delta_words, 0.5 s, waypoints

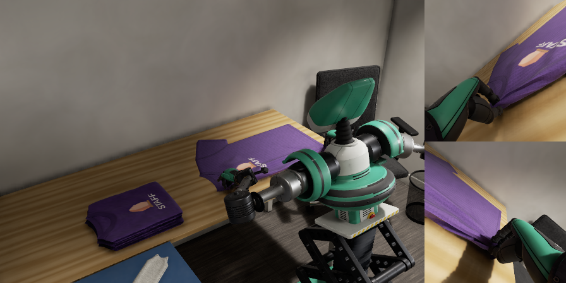R 553 1179 1933, -19 94 29, -50 -35 79, 0, tips 16 38 125, 23 53 127, 2 50 126, -13 48 122, -28 50 110. L 40 1179 1621, -19 94 29, 48 34 -81, 2, tips 16 -35 125, 21 -52 126, 8 -51 126, -12 -48 122, -28 -87 110. Base. Camera 1209, -2 50 86, 100 4 0

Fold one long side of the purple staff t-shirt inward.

R up 2 near 1 tipnear 2 tipright 1 open 61t499471499i498532499m503535499r500537499l500537499 L up 3 near 2 tipnear 2 tipright 1 open 61t499526500i500467499m496466499r499464500l500500499 B500500500
